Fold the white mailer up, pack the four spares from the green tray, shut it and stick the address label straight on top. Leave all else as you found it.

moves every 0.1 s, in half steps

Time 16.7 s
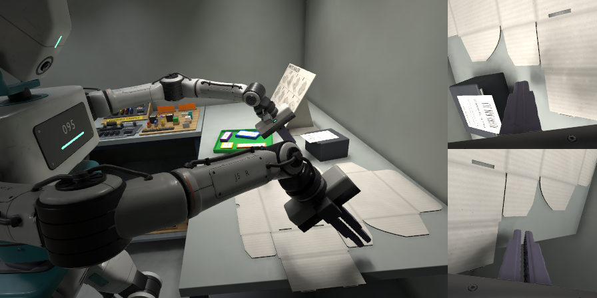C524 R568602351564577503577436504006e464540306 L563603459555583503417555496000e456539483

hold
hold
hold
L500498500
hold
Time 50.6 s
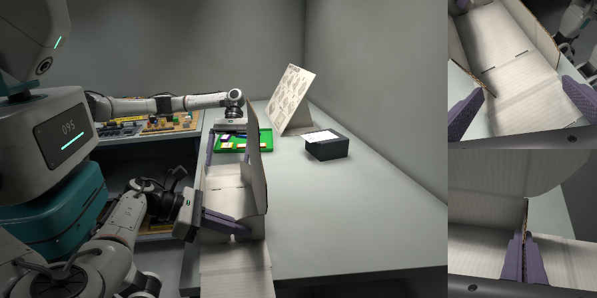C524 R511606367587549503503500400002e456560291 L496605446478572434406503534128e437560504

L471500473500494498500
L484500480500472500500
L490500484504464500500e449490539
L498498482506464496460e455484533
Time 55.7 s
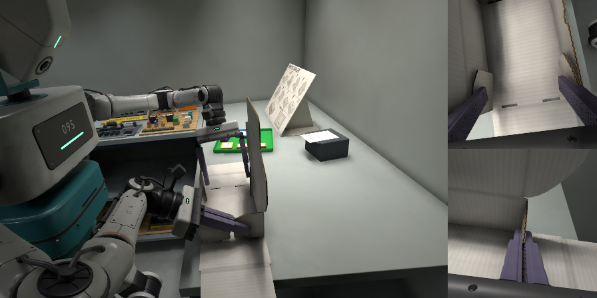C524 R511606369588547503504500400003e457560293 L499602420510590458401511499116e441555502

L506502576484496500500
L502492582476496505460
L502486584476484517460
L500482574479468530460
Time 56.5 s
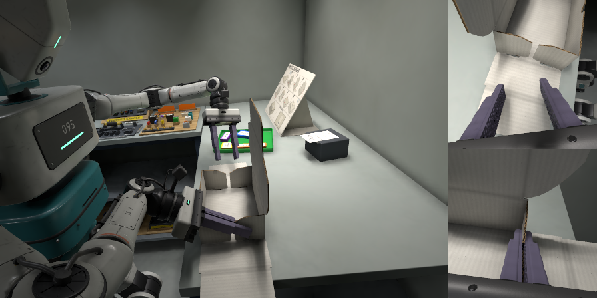C524 R511606367588548502502501400002e456560292 L499597447506582443413477458046e426553513

R500502498508500500500 L497482524497448538463
R500502498508500500500 L497484524497448540481
R500502498508500500500 L497482524497450540500
R502502498510500500500 L499484524497450538483
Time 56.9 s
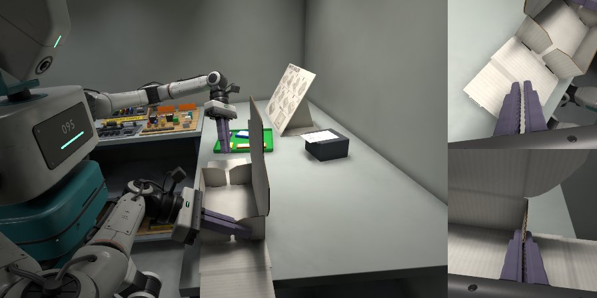C524 R511606367588548505503506400002e455560289 L498593452504582443446454430005e425551514

R502502498510500500500 L497486526497450538500
R500502498508502500500 L497492532495450540500
R500502498508502500500 L497512550489456538500
R500502498506500500500 L498534566481464530500
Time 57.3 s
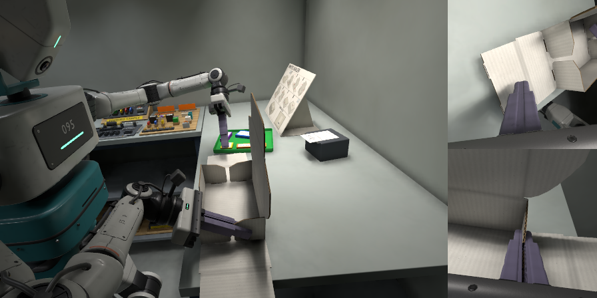C524 R511606366587548508502512401002e454561287 L498592460502580440490440420000e424550515

R500502500504500500500 L498558574476480517500
L499572564476494505500
R502502500 L499568526486498500500e496518500
L500554484e502514498
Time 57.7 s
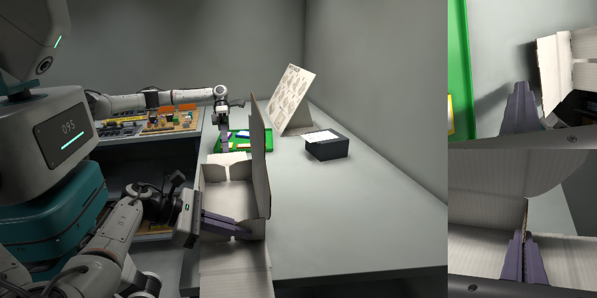C524 R511606366588548508502513401002e453561286 L497606472502569428502428431000e421555516

L501530454e500510498
R500502500500500500500 L501508442500500500500
R500502504490500502500 L501480450492500500500
R500502506480500500500e521490528 L501456460482500500500
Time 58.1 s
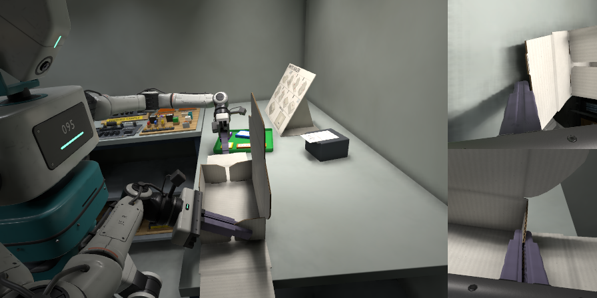C524 R511606366587548506502510401002e454561288 L498608462502568426502426432000e421557515

R500502508478500499500 L501444458476500499500
R500502506480500500500 L503440448474500499520
R500502504486500500500 L501442436472500499500
L502446426472500499540
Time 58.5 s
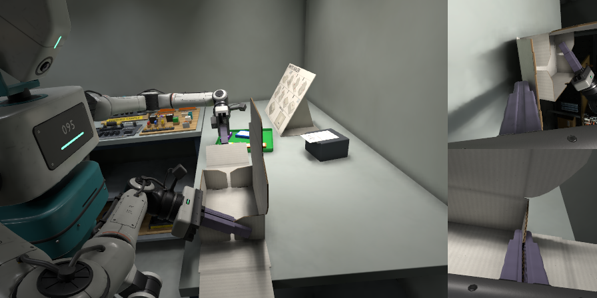C524 R511606367588548501502498400003e457560293 L498595451503553415502415447000e421558515

L502464426474500499540e506512494
R502502500 L504480430476500499540e508514492
L503496436480500498540
L501506444486500500535
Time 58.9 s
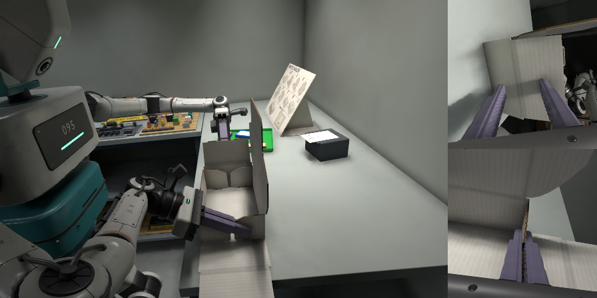C524 R511606368588548501502498400003e457560293 L498590435503537407501407463065e423561513

L501506466
L500502488498500500500
L500502500
hold
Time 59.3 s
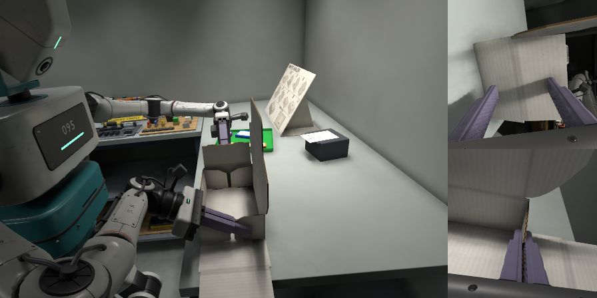C524 R511606368588548501502498400003e457560293 L498591431503534406501406466080e424563512

hold
hold
R502502500496502500500 L511500476506496496500
R502502502 L519500454512490494496
R502502502496502502500 L519504456528486493500
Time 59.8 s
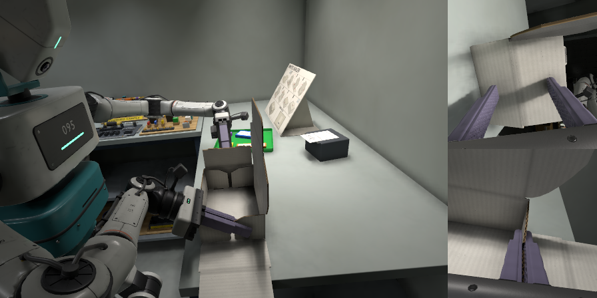C524 R511606368588548500501498400003e458560294 L500591426507538408500408462080e425563512

L517510474544482491488
L516514486550478487500
L518518490552476483483
L516520490550478479500
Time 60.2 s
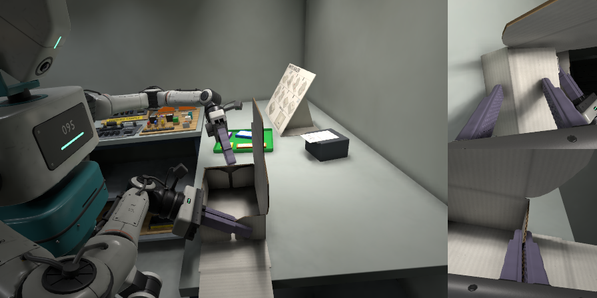C524 R511606367588548500501498400003e458560294 L504594422525567430501428431064e426553513

L518520488547480475500
R500502504498500500500 L520520490545480471500e534474479
L522524493543480469496e541482473
L522528495543484467500
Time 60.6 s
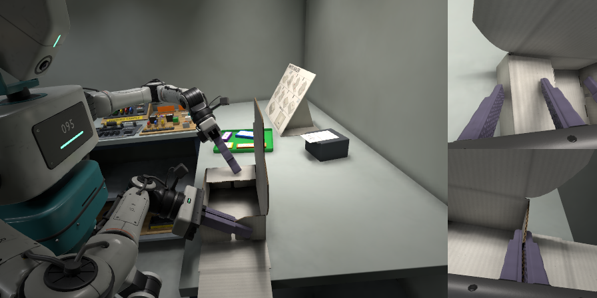C524 R511606367588548498499498400003e458560295 L508596421550578462500456410060e433547509

R498502506500496502500 L522532497543486465493
R498502504 L524536501543490465500
R498502506502496502500 L522540501543494465490
L522540509537494467486
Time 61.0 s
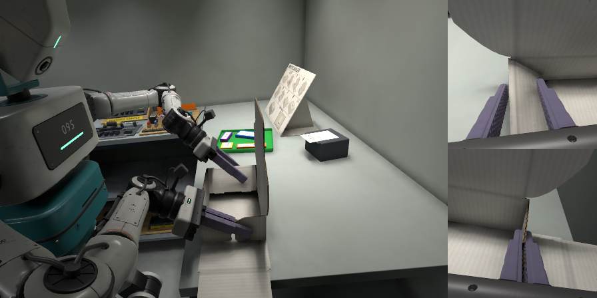C524 R511606367588548498498499400003e458560294 L512602421573568492501488401045e444550499

R498502508504494502500 L520538512525496471493
R498502508 L513530522512500482500
L505522530504500496495
L501510526502498500500
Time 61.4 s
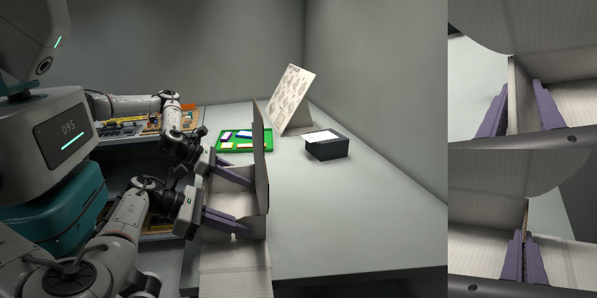C524 R511606368588548500500500400003e457560294 L515607424582557500500499400035e445556497

R498502500500498500500 L502506514502498500484
hold
L504506512e502494500
L504506512504496502500
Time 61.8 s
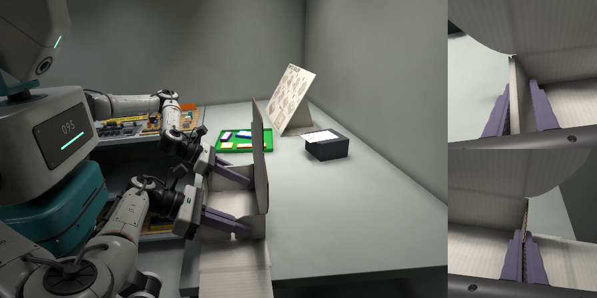C524 R511606368588548500500500400002e458560294 L515606425582557498499498400024e444555498

L504506510504496502490
L502504510504496502490
L502504510506496502490
L504502508506496502490
